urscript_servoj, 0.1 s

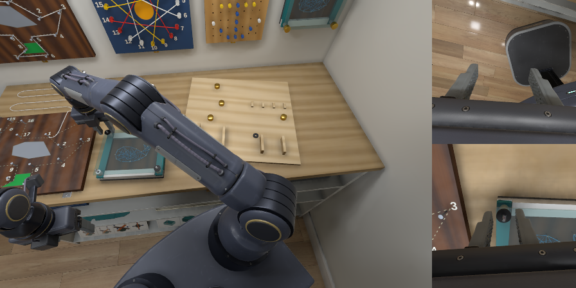R joints -31 74 -27 43 8 72 44, 622 23 69, 0 0 -100, -43 -90 0, 32. L joints -3 9 6 131 -29 47 10, 311 201 121, 0 0 -100, -35 -94 0, 72. Torso joints 512. Base. Head -36 58. Camera 29 -39 691, 43 -31 -85, -59 -81 0
servoj([-0.5472, 1.2936, -0.4733, 0.7579, 0.1380, 1.2585, 0.7751]) # right
rq_move(182) # right
servoj([-0.0512, 0.1507, 0.1028, 2.2923, -0.5066, 0.8202, 0.1679]) # left
rq_move(87) # left
set_torso([0.512])
set_base([0.000, 0.000, 0.0000])
set_head([-0.6270, 1.0155])

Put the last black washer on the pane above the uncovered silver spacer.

servoj([-0.5506, 1.2868, -0.4738, 0.7558, 0.1370, 1.2679, 0.7767]) # right
set_base([0.000, 0.000, -0.0001])
set_head([-0.6254, 1.0146])
